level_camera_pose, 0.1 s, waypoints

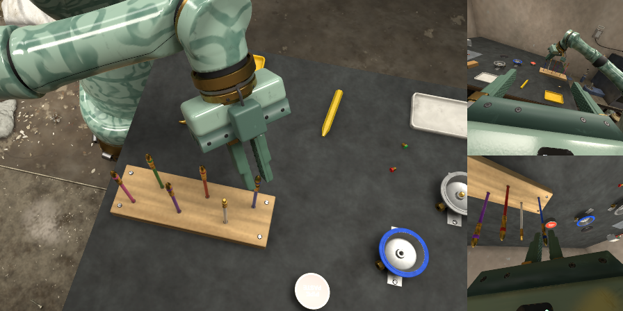R 30 486 186, 28 81 -52, 89 -1 46, 14. L 152 386 625, -18 10 -98, -98 -6 18, 110. Camera 627, 0 92 40, 100 0 0
R507622297528581448589499546014 L538597406482510402402494518110

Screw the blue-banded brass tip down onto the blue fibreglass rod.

R506621296556581481532500595014 L538597406481510402402494519110
